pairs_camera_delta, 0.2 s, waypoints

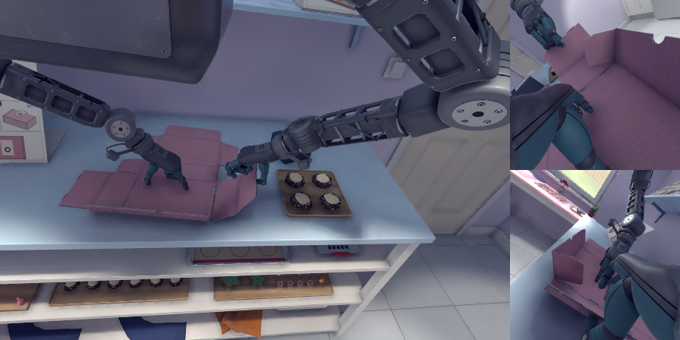R -32 32 787, -33 71 62, -94 -26 -20, 30, tips 16 16 107, 16 77 107, 6 44 74, -10 40 66. L -262 45 847, -11 72 69, -99 -12 -4, 71, tips 15 14 122, 16 -101 125, 6 -44 74, -10 -40 66. Base. Camera 624, 13 -76 -64

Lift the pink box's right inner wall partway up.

R: position x=-27 y=-22 z=-20 rotation rx=-0.1 ry=-0.2 rz=+0.1 thumb thumb_x=+0 thumb_y=+0 thumb_z=+0 index index_x=+0 index_y=+0 index_z=+0 middle middle_x=+0 middle_y=+0 middle_z=+0 ring ring_x=+0 ring_y=+0 ring_z=+0 | L: position x=-5 y=+9 z=+4 rotation rx=-0.1 ry=+0.0 rz=+0.2 grip=-15 thumb thumb_x=+0 thumb_y=-6 thumb_z=+1 index index_x=+2 index_y=+10 index_z=+2 middle middle_x=+0 middle_y=+0 middle_z=+1 ring ring_x=+0 ring_y=+0 ring_z=+0 | base forward=+0 left=+0 turn_left=+0.0
